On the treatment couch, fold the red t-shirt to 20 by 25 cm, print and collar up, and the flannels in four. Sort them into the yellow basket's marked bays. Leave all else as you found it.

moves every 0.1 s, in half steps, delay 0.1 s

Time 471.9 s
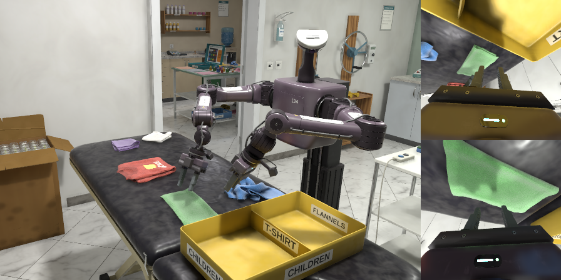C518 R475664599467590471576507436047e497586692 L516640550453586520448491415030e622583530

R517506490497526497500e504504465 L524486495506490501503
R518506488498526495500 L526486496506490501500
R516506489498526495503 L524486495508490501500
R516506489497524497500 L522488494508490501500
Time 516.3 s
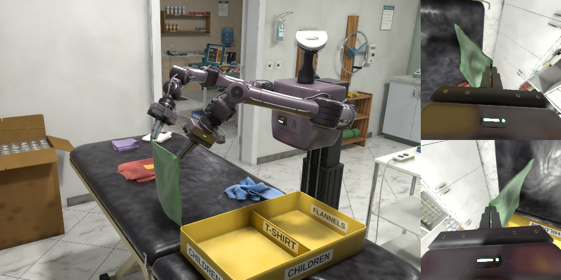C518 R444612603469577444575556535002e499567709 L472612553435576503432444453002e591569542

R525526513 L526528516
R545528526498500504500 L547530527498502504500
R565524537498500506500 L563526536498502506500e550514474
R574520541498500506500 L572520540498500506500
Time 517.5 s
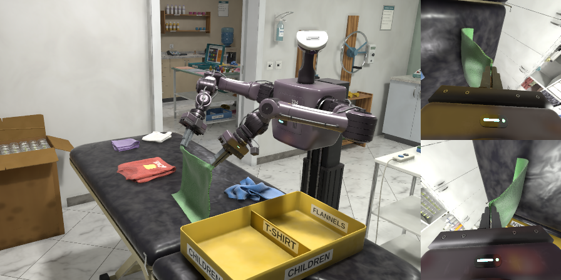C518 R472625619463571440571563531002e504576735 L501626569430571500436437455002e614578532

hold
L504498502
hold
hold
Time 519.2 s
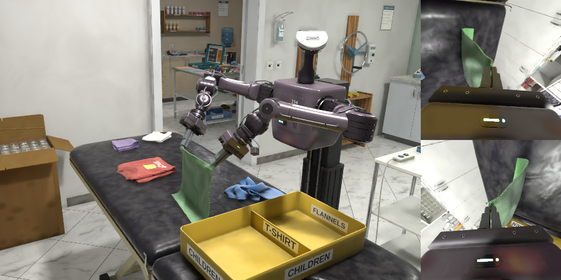C518 R472625619463571440571563531002e504576735 L501626569430571500436437455002e614578532

R539530521500502500500 L532530516497504501500
R557546529500504500500 L548546525500504500500
R570556534500506500500 L557556529500506500500
R576562537500506500500e513518525 L561562531500506500500
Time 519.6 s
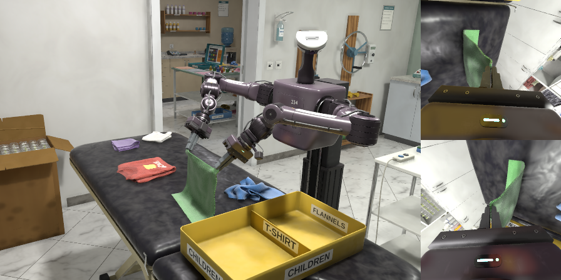C518 R479632623463571441572563530002e506579739 L506632572430571501435437457002e618581531

R574560536500504500500 L564562529500506500500
R574562536500506500500 L564564529500506500500e544520499
R572562535500506500500 L561562531500506500500
R555548528500504500500 L549548523500506500500
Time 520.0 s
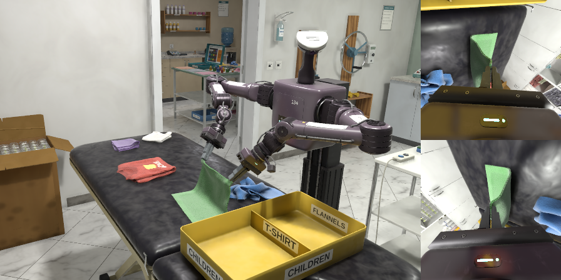C518 R496646631460571443573563527002e509584744 L520646578430571504433437460002e628586530

R537532520500502500500 L534534517
R519516511 L517516507
L506504502
hold
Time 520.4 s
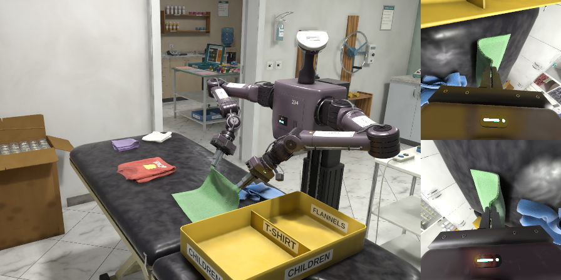C518 R504654635459571444574563525002e510587747 L528654582430571506432437462002e634589530

hold
hold
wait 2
R502498501500502500500
hold
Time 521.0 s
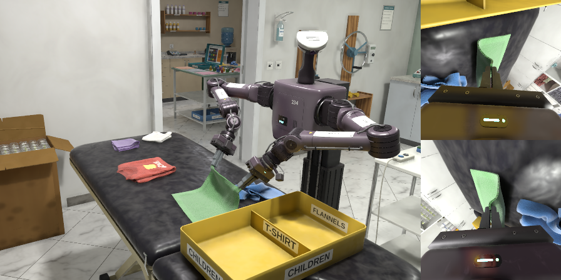C518 R504654635459572443574563526002e510587747 L528654582430572506432437462002e634589530

hold
hold
R483494495502500496500 L483494493500500496500
R464492487504500491500 L463490484502500490500
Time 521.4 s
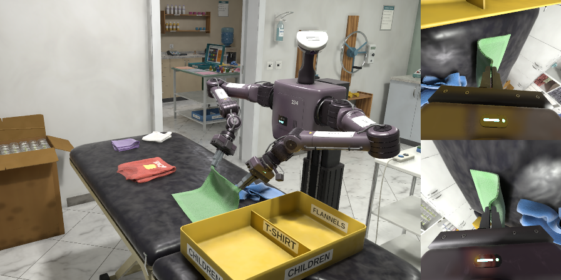C518 R504654635459572444574562525002e510587746 L528654582430572506432437462002e634589530

R443496480509500484500 L442496477503500482500
R430504476511500481500e475484461 L429504472505500478500
R424512474509500480500e475484457 L426512470506498476500
R429522474509502480500 L428520469506498476500
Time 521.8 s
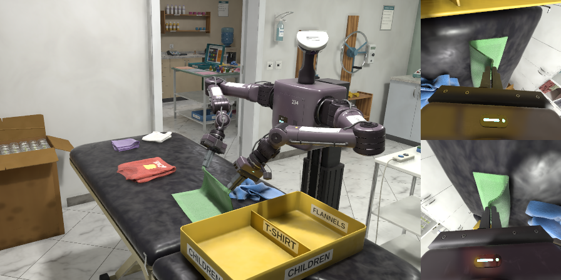C518 R493653631467579448580552529002e506585740 L516654577440579509425447460002e620587530

R435534479509502480500 L434534472505498478500
R439544480510500482500 L438544473504500480500e411502529
R441552479509500484500 L441554475503500482500
R445558481506500485500 L444556474503498484500
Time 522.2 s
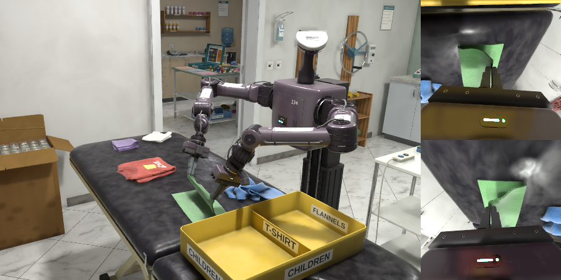C518 R477661625480586454587537532002e501585730 L500662571454588512417463458002e600586535

R452558484506500487500 L453558478502498486500
R462554488505502489500 L462554482503498488500
R477544492503502493500e492512457 L479544489
R493536497 L493532495501500498500
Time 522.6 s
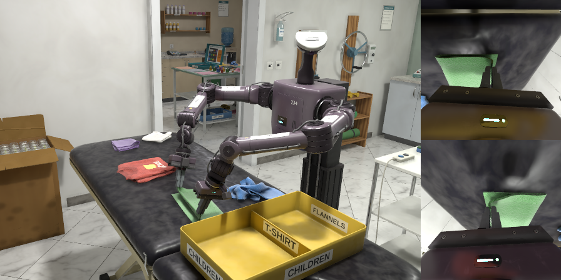C518 R466674621489590458591526533002e498589718 L488674566465592514414474456002e585590543

R500518500 L501516498
hold
R501500503502500501500
hold
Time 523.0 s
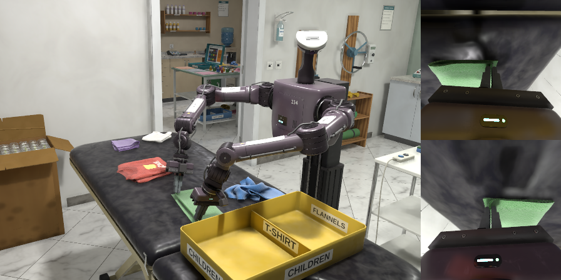C518 R465679620490590458591525533002e498590715 L487679565465593515414475456002e583592545

hold
R502500501500500500520 L503500499498500499519
hold
hold
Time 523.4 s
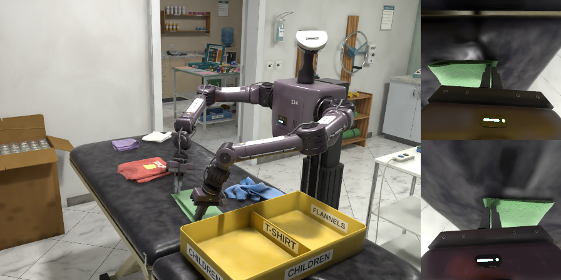C518 R465679620490591459591525533002e497590715 L487679565465593514414475456002e582592545

hold
R502500501
hold
hold
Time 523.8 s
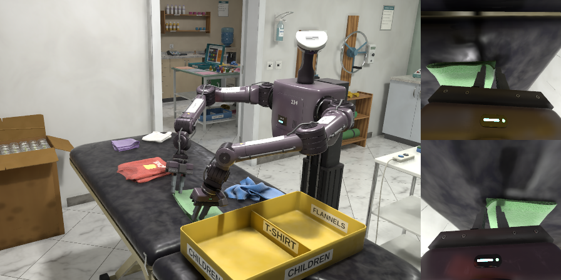C518 R464679620490591459591525533022e497590715 L487679565466593514414475456021e582592545

hold
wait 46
R502478510 L508478497502500501503
R501458518500500500503 L513458495
R505450518498502499500 L518448493
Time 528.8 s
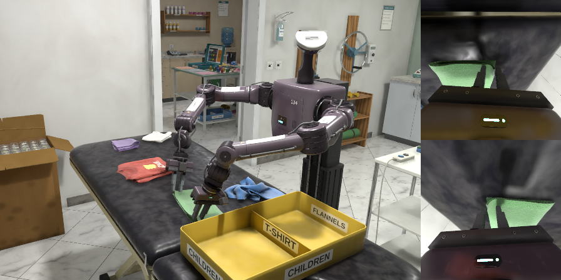C518 R464676622490591459591525533022e498590716 L488676564465593515414475456021e583592544

R512456512498504499506 L520448493
R517468507498508499500 L523454492
R516476503499514497503 L521462492
R518482499497522497500 L523468492
